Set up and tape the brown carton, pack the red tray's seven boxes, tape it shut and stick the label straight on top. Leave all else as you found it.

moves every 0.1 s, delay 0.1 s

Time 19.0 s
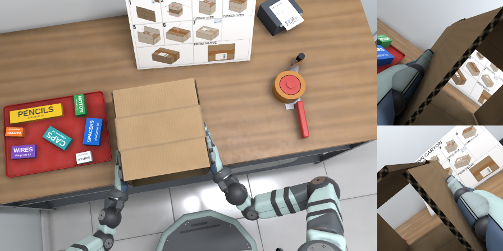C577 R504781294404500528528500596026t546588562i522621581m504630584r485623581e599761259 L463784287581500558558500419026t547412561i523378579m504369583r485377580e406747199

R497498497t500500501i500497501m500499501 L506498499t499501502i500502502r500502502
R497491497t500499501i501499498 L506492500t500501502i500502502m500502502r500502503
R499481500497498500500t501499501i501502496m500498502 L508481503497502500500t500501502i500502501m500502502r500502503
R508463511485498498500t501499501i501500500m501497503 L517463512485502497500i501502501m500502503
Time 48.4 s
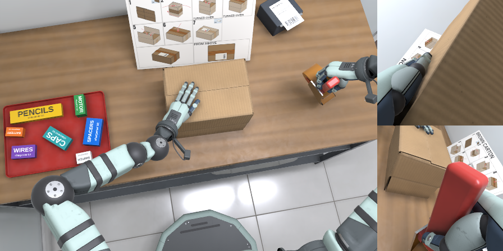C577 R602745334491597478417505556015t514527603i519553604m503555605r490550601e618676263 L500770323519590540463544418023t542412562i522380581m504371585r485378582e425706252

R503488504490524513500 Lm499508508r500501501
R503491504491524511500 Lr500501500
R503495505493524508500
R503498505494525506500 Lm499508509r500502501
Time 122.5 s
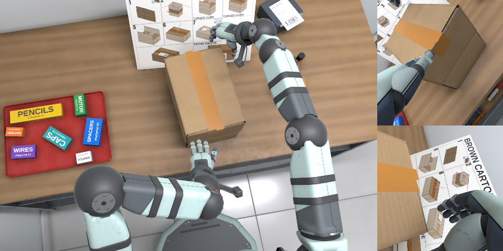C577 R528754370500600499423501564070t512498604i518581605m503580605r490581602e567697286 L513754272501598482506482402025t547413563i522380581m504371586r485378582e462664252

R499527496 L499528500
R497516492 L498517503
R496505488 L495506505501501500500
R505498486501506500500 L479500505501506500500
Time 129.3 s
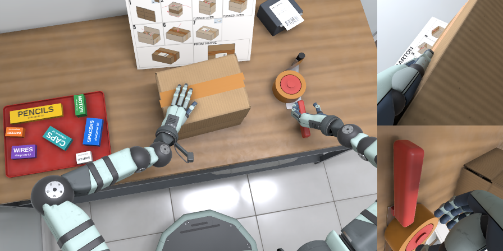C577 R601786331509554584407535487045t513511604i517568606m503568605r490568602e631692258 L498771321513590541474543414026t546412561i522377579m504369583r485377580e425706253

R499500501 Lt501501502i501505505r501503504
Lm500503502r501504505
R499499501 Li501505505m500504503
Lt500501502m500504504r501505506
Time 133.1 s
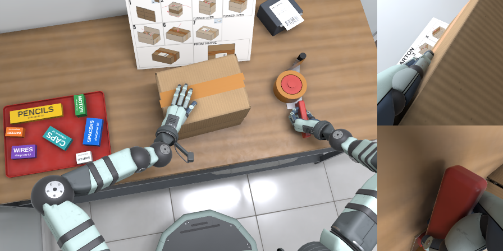C577 R602804331508554584408536486013t513523603i519547604m503552604r489548603e624705268 L498770321513590542474544414024t545412563i523380581m504371585r485378582e425706253

Rt502523492 Lt502501500r500504504
Lm500507507r501506506
Lr500505505
Rt502524491m501489495r500498499 Li499507508
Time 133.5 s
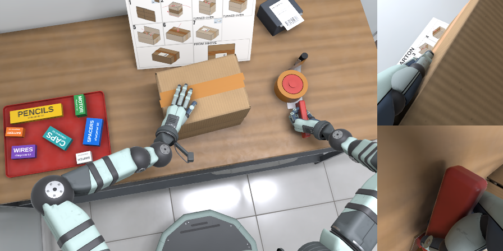C577 R602804331508554584408536486014t513523604i519547605m503551605r490546601e624705268 L498770321513590542474544414024t546413562i523380581m504371585r485379583e425706253

Lm500506506r500504503
Li499506507r500504503
R499493500501500500500 Li500505506r501504503
R499482499501499498500e495481502 Li500505505r501504502
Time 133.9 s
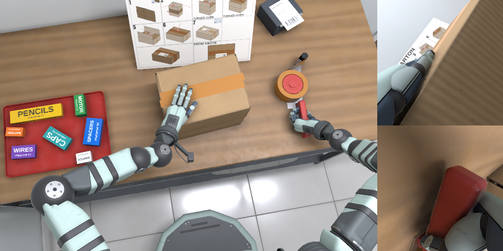C577 R602804331508554584408536486014t513523603i518547605m503551605r489546601e624705268 L498770321513590542474544414025t547413563i522380582m503372586r485379583e425706253

R498471499501497497500e493472502 Lt499500500i500507507
R498466499501497497500 Li500509509m501506507
R498464499496500498500 Lt499499500i500505505r501503502
R498459500486506500500t500524491m501488495 Lt501500500
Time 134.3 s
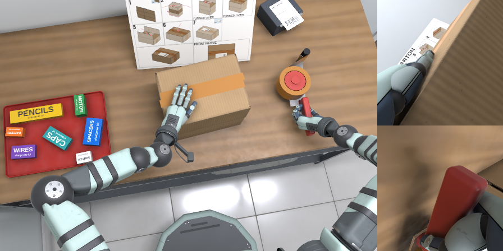C577 R602792331508555583410539483014t514523603i518547605m503551605r489545601e622694268 L498770321514590542474544414024t546413563i522380583m504372586r485380582e425706253

R497454502478512502500 Li500504504r500501500
R498452503475515502500 Lr500500501
R498452503474515502500 Li500504504m501506506r500502503
R499452503474515503500 Li500505503m501506506r500500501
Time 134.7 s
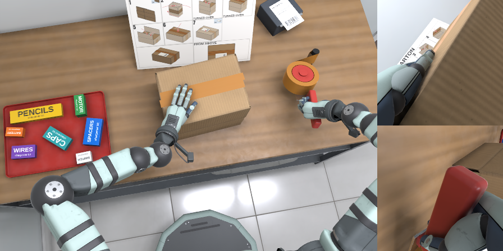C577 R602774331519579558407533487014t514523603i518547605m503551605r489545601e614674265 L498770321514590542474544414025t547413563i522380582m504371586r485379581e425706253

R499453503474515503500 Lr500502502
R500453503474515502500t499524491m501488494 Lr500502503
R500460505477516504500 Li500506505r500502503
R500473507483520509500 Lt499500500
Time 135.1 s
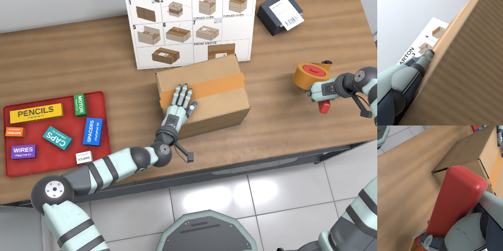C577 R602758331525594524404527494014t514523603i518547605m503551605r489545601e608667264 L498770321513590542474544414025t547413562i522380580m504370585r485378581e425706253

R501484507486523512500 Lr500504505
R502488507488524512500 Lt499500501
R502488507489523511500 Lt499500501
R501488507489523511500 Lm500507508
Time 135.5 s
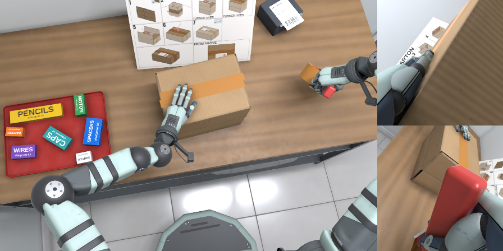C577 R602749333510599491404512525014t514523604i518547605m503551605r489545601e613673265 L498770321513590542474544414024t546412562i522380580m504371585r485378582e425706253

R501488507489524512500t498524491 Lt500500501i500506506r500504504
R502489507489524512500 Li500505506m500508508
R502489506489523512500 Li500506507m500506506
R502489506489523512500 Lt499500501r500504504
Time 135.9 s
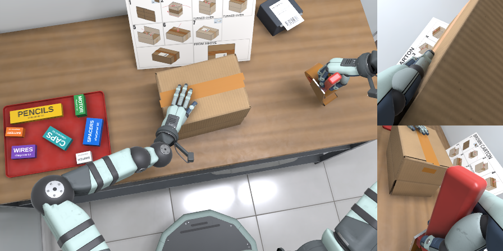C577 R603745336487596474417504555014t513522604i518547605m503551605r489545601e618681266 L498770321513590542474544414025t546412562i522380581m503371585r485378582e425706253

R502490507490523510500 Lt501501501m501508507
R501494508492524508500 Li500506507
R501497510493524506500 Lt502501500
R501499510494524505500 Lt501501500
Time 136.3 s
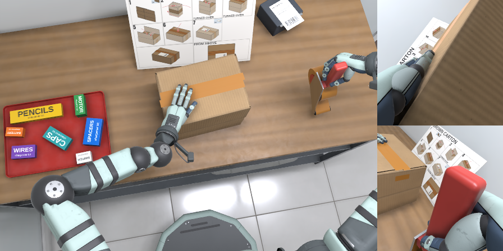C577 R603742339463588470441503581014t513522604i518547605m503551605r489545601e623685264 L498770321513590542474544414025t546413563i522380581m504371585r485379582e425706253

R501499510494524505500 Lm501506507r500504504
R501499509494525505500 Li500506506
R501499509494525505500 Lt502501500r500504505
R501498509494524505500 Lt503501500m500508508r500505505
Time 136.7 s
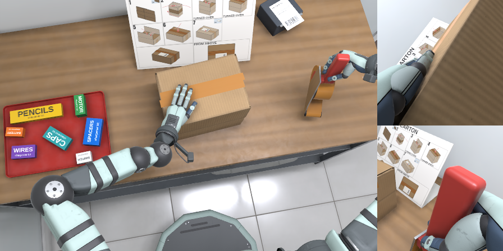C577 R603742344446581478474509596014t513522604i518547605m503551605r489545601e627686260 L498770321513590542474544414025t546413562i522380581m504371585r485379582e425706253

R501498509493524506500e507506495 Lr500504505
R501499509493525506500e506506496 Lt503501500i500505506
R501501510492525507500 Lr500504504
R503503514491525510500t498524491m502487493r501499500 Lr500503504
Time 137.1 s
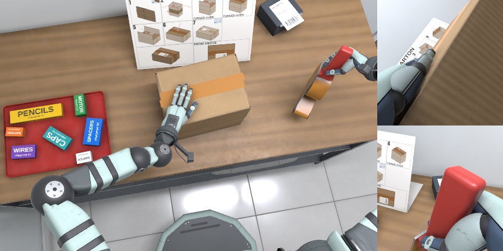C577 R604742349434574492509518598014t513522603i518547605m503551605r489545601e630688257 L498770321513590542474544414026t549414562i522379581m504371586r485378582e425706253

R505506517489526512500 Lt499500501i500504505
R505508518488526513500 Li500505506
R504508518488526514500 Lt498500501i500505505
R504508517488527514500t500524491i498485493m499488494 Lt498499501
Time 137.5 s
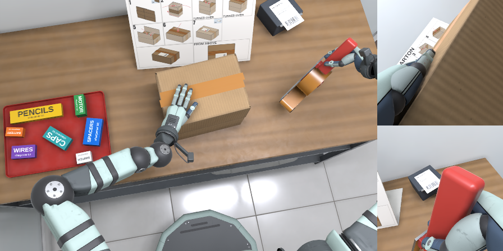C577 R605745357421561509539538584014t511522603i518546605m505551605r490546602e629691260 L498770321513590542474544414026t548413562i522379582m503371585r485378582e425706253

R503506513489523516500 Li501505505r500504504
R499502506490516519500 Lt498499501r500503503
R497501501492511521500t503524491i495487494m499487493r500495498 Lt497499501m501507508
R495499499493508522500 Lr500503502
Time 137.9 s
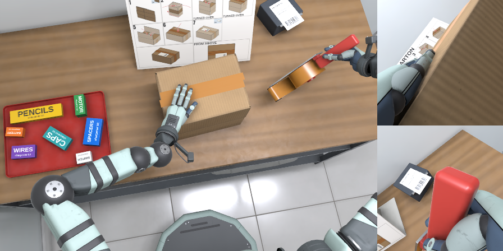C577 R606747362415546525550559564013t509522603i522544604m505552605r490549602e627694263 L498770321513590542474544414025t548413563i522379581m503371585r485378582e425706253

R495500498493508523500t506524491m500486493 Lt497499500
R495500499492508523500 Lt497499500m501508508r501504503
R495506499493506521500 Lt499500500m501509509
R497519500495503518500 Lr500503502
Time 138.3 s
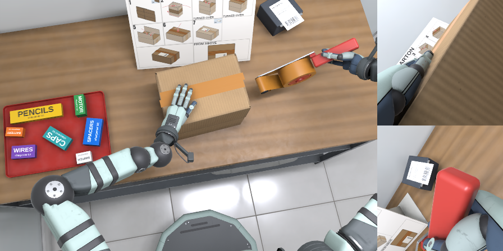C577 R604747362407520533535579551014t509522603i517546604m503551605r489548602e629701263 L498770321513590542474544414024t545412562i522379581m503371585r485379581e425706253

R500531500496501515500 Lt501501501m501508508r500502502
R500535500496500514500t506525491 Lr500501502
R500528499497500512500 Li500506505m501507507r500500501
R499514499 Lm501508508r500502502
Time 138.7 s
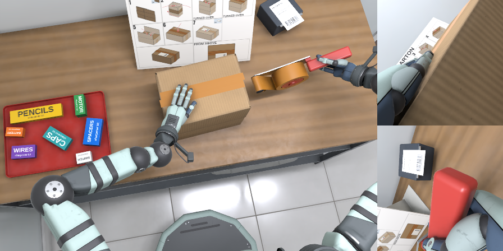C577 R604760363406498534514589544014t510522603i517545604m503551605r489547602e627712265 L498770321513590542474544414025t545412563i523379581m504371585r485378581e425706253

Lt502501500r500503504
R498498499500500501500t507525491i500488494 Li500505505
Li500504505m500508508
R499498499 Lt502501500r500504505
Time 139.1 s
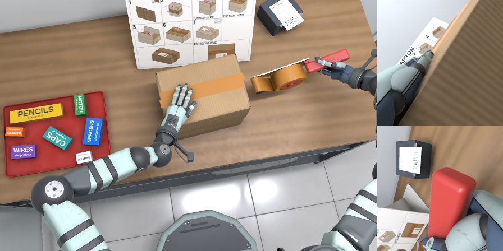C577 R604762363406495535512589543013t511522603i518544604m503551604r489547602e626717266 L497770321513590542474544414025t545412562i523380581m504371585r485378581e425706253

R494499501498501501500
R485503504496503500500 Lt503501500i499506506
R480505505495504500500 Lt503501500r500504504
R483502502 Lt503501500m500509508r500503503
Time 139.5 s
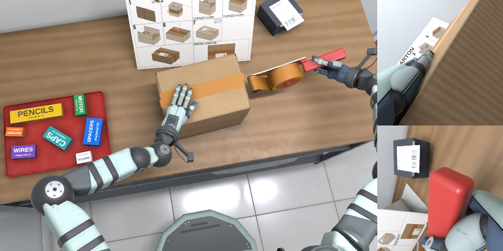C577 R600763364407497537513591540013t511522603i519543603m503551604r489547602e625716267 L498770321513590542474544414025t546413562i523380581m504371585r485378582e425706253

R488499498 Li500506507r500503503
R490498496 Lt502501501r500504504
R492498497 Lm500509509
R494498498t506526490i497490496 Lt500501501i500506506m500509509
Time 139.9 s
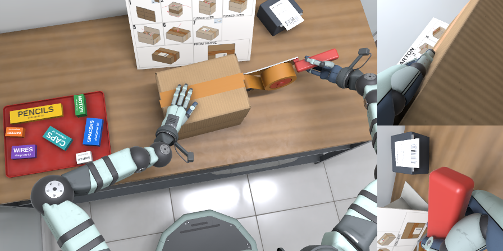C577 R596764364408498539514591539013t511522603i519543603m503551604r489547602e626715266 L498770321513590542474544414025t548413562i522380582m504372585r485379582e425706253

Lt499500500i500505505m500509509
Lt499500500m501509509
Li500505505
R494495499 Lt501501500
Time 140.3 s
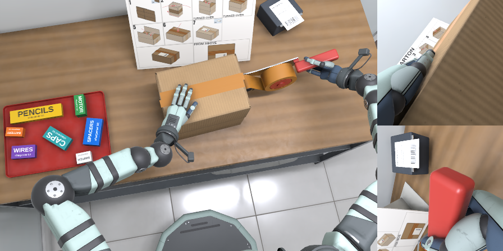C577 R596764364408498539515591539013t512522603i516545604m503551604r489547602e626715266 L498770321513590542474544414025t547413562i522380582m503372586r485379582e425706253

R494489499 Lm501508509
R494484499 Lt502501500r501503503
R494483499499499503500 Lt498499501
R494483499499499504500t506525491i500489496r501495498 Lt497499501i501505505m501507508
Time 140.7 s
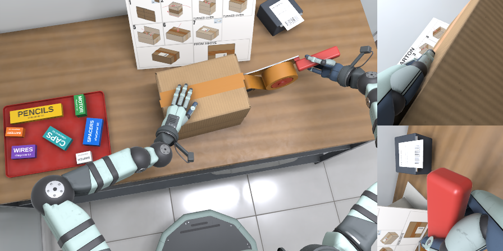C577 R596760364408498539515591539013t512522603i516545604m503552604r489548602e627713266 L498770321513590542474544414026t548414562i522380582m503371586r485379582e425706252

R494482500 Lt496499500m501508508
R494482500 Lm501508508r501503504
R495483499499500501500 Lt496499500
R495486498
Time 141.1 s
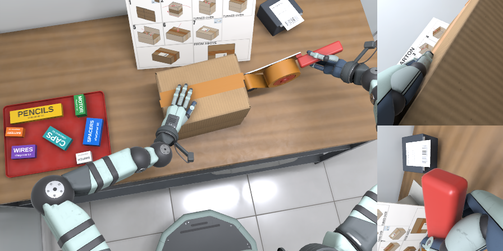C577 R595753364408497539513591538014t511522603i516545605m503552604r489548602e627710265 L498770321513590542474544414025t544412562i523380581m504371586r485378582e425706252

R495487498500500501500 Lm501507507
R496485499500500500500 Lr500503503
R499482499500500497500 Lt498500501
R499480499501500496500 Lm500508508r500503503
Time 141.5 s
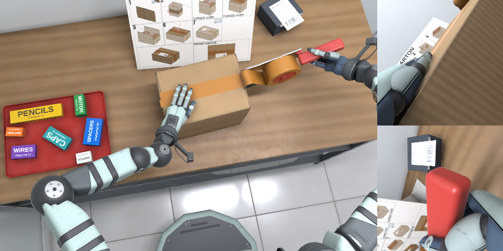C577 R594748364408499539515591539013t513522603i516545605m503551604r490547601e628707264 L497770321513590542474544414024t542412562i523379581m504371585r486378582e425706253

R498479498501500496500 Li500505506m500509508
R494471498502500490500
R487455496505500479500 Lr500503504
R480442494507500470500e491457497 Lt499499500i500505505m501510509
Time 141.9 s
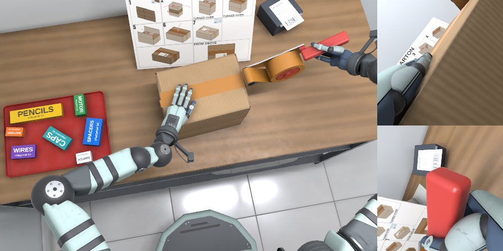C577 R594740364408507539524588541013t513522603i516545605m503551604r490547601e629700263 L498770321513590542474544414024t542412563i523379581m504371585r485378582e425706253

R478439493508500467500 Lt499499500i500504504
R478446492508499467500 Lr500503503
R477460491508498470500 Lt499500500i500505505
R474472490508496473500 Lt501501500
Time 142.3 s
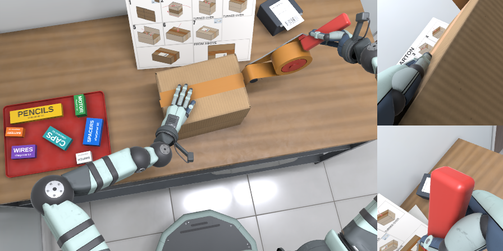C577 R585715361422547542563558552013t514522604i516545605m503551604r490546601e624681261 L498770321513590542474544414023t541411563i522379581m504371585r485378582e425706253

R473478490508496475500t502525491i500489495r500497499
R474477490508496475500 Lt503501500i500505506r500504503
R473477490507495474500 Lt502501500
R478481492506496479500 Lt501500500m500509510
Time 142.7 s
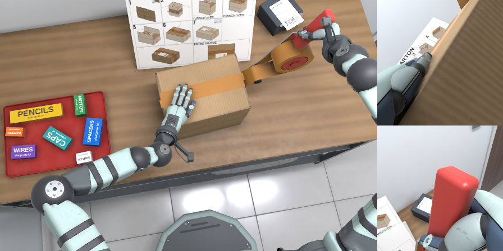C577 R576707358439565544574528561012t515523604i516545605m503550604r490545601e616669260 L498770321513590542474544414024t542412562i523379581m504371585r485378582e425706253

R488490495t500524491 Li500505505r500502503
R498497498501500498500 Li500504504r500502502
R501499499500500500500 Lt499500500m500509509r500502503
Rt498524491i501488495 Li499506506r500504505
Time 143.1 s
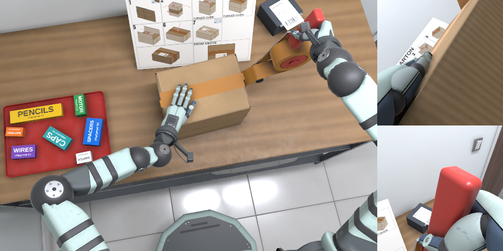C577 R571703356450573547576510565012t516523604i516545605m503550604r490544601e610664260 L497770321513590542473544414024t543411562i523379581m504371585r485378581e425706253

R499499500500500499500
R497499500
R487502500499498499500t497524491i500489495 Lm500509509
R475504500499497498500 Lt501501500
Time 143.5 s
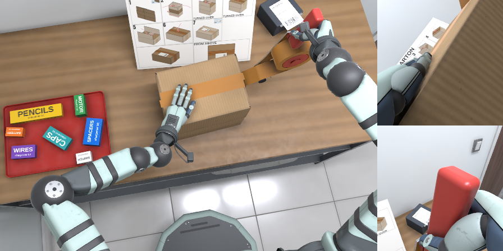C577 R570703356451574546576509565012t515523604i517545604m503550604r490545601e609664260 L498770321513590542474544414024t542411562i522380581m504371586r485378582e425706253

R468504501499496497500 Lt500500501
R467505501499496497500t497525490i498491496 Lt502501500
R473508499499498498500 Lt501500501
R482510497 Lt499500500
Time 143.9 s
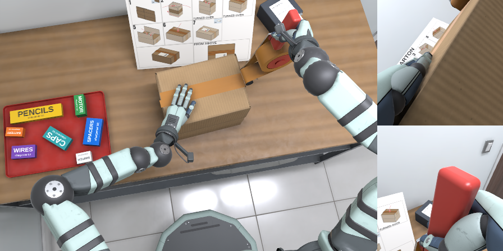C577 R557706357451576543572508569012t515523604i518544604m503550604r490545601e602662263 L498770321513590542474544414024t543412562i522380581m504371586r485378582e425706253

R491511497e497506507 Lt500500501
R498509498 Lt499500500i500505506r500504503
R501507500t496524491
hold
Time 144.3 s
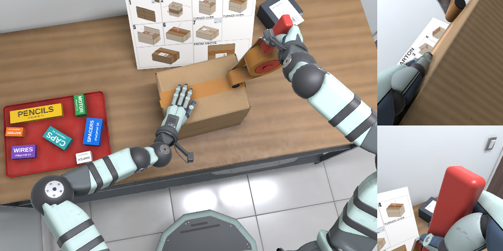C577 R554710356451576543572508569011t516523603i517545604m503549604r490544600e600664266 L498770321513590542473544414024t542412563i522379581m504371586r485379582e425705253

R499502500t493524491 Li500504504r501504505
Lr501504504
Lr501504505
R493502498 Li500506505r500504504
R485502496t492524490 L498508497r500503504
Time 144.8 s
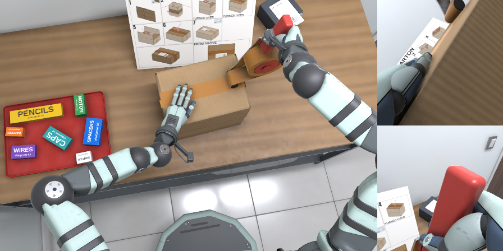C577 R554710356450576542572509569011t516523603i516545604m503549604r490544600e600664266 L498770321513590542473544414024t542412562i523379581m504371586r485379582e425706253

R478502495500500499500 L498493498
R475502494500500500500 L496475496t502500500i500505505
R473503493499499501500t491524490 L478470482493498502500t504501500i500503504r500501501e483475482
R472503491499499501500 L457476464490495502500i500497498m500497497r500498497e468476466
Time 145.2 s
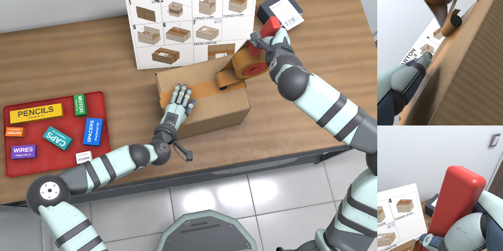C577 R545711354449575542572510569011t516523603i516545604m503549604r490543600e595663267 L496764320512592538473540413017t543412562i522385586m504379593r485381585e424701252

R470502490500500501500 L445482453489494502500t503501500i500495496m500494494r500497497e463481457
R468502490500500501500t490524490 L443484451489495503500i500496496m500493493
R469503492499500501500 L443485453488495503500m500495495r500499499
R471504493499500501500 L446486456489495502500
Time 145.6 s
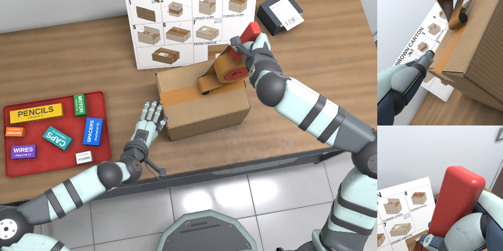C577 R532711351446573541571514569012t515523603i516545604m503549604r490543600e588662269 L473757300506597525478526406024t547413562i523380582m504373588r485378582e410693234

R471504494500500502500t489524490 L466491470492496502500
R471503494500500503500 L488497487
R472504495499500503500
R472504495499500502500
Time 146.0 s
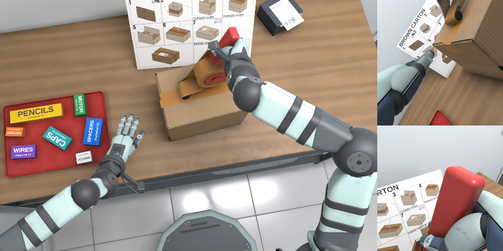C577 R519712348442571540570519568012t514523603i516545604m503549604r490544600e580662270 L460754290503599517482517403025t547413562i523380582m504371586r485379582e402691218

R471504494500500502500
R471503492500500502500
R476503494500500502500
R483503496500500501500
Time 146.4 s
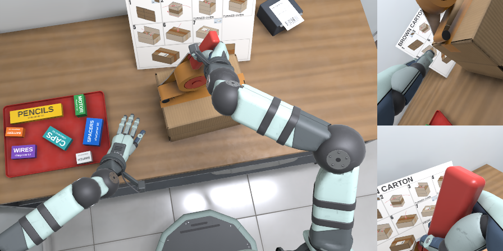C577 R506714346438569539569524568012t514523603i516545604m503549604r490544600e571663271 L461754291503599516482516403025t547413562i523380582m504371586r485379582e402691218

R488502498500500501500
R490501498500500501500
R487502496500500502500t491524490i501491497r501497499
R484505494499500503500
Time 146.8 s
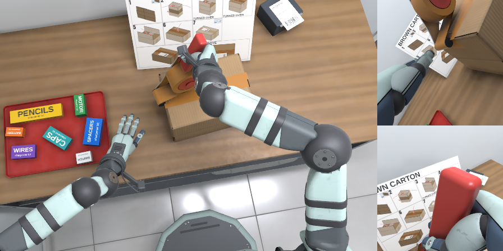C577 R500716346437567539569526568013t511523603i517545604m503551604r489546601e566664271 L461754291503599516482516403025t547413562i523380582m504371586r485379582e402691218

R488509496499499503500
R495511498t493524490i499493497
R501512499
R502511499501500499500
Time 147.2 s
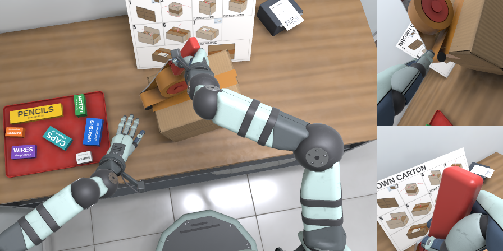C577 R495719344434565537567530568013t512522603i519545604m503550604r490545601e563666273 L460754291503599516482516403025t547413562i523380582m504371586r485379582e402691218

R500500498500500500500
R498482498500500502500
R505466499500500504500t494524490r500495498
R514457499500500504500e515489494
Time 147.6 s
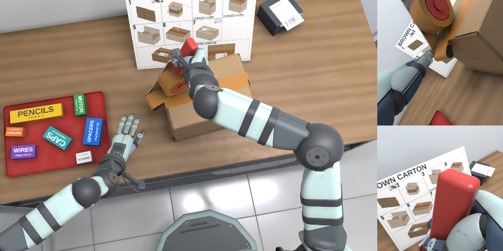C577 R495718344433564537567531568013t508523603i518545604m503551605r490548602e563666273 L461754291503599516482516403025t547413562i523380582m504371586r485378582e402691218

R515468498500500503500t500523492i499494498r501491496e512494497
R509487498e503499499
Re498501500
Rt502524492
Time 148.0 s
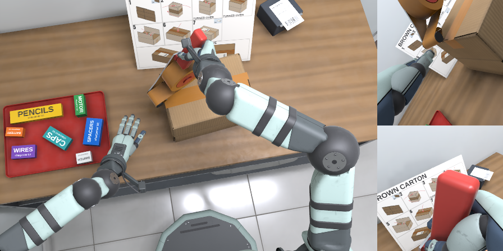C577 R499707344430562537566534568013t506522603i518545604m503551605r489549602e568663271 L461754290503599516482516403025t547413562i523380582m504371586r485379582e402691218

hold
Rt503524492
R503498497
R504497496t504524491r501491496 L503499499
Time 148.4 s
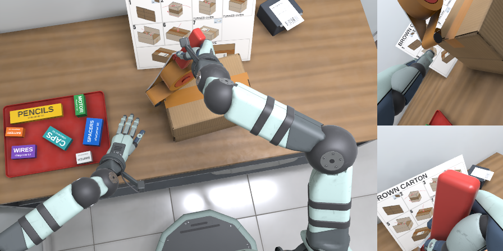C577 R498707345430562537566534568013t507522603i518545605m503551605r489549602e567663270 L460754291503599516482516403025t547413562i523380582m504371586r485379582e402691218

R504498497
hold
hold
Rt504524491r502492496 L501499499
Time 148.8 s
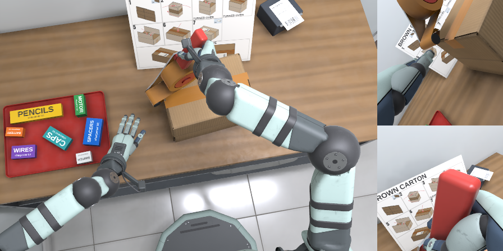C577 R499707344430562537566534568013t508522603i518545605m503551605r488548601e568663270 L461754291503599516482516403025t547413562i523380582m504371586r485379582e402691219

R504498498
R524498503499500501500
R548497508499500502500
R563497511499500503500
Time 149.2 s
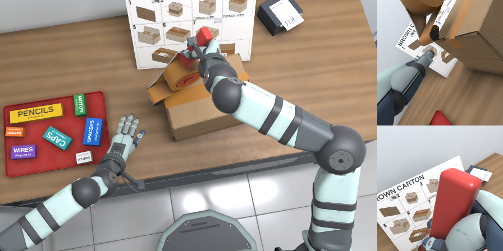C577 R504707345430561537565534567013t510522603i518545605m503551605r489547601e572663271 L460754291503599516482516403025t547413562i523380582m504371586r485379582e402691219

R565497512499500503500
R562498512499500503500t503524491i499493497r501493496
R559497511
R559497510500500502500
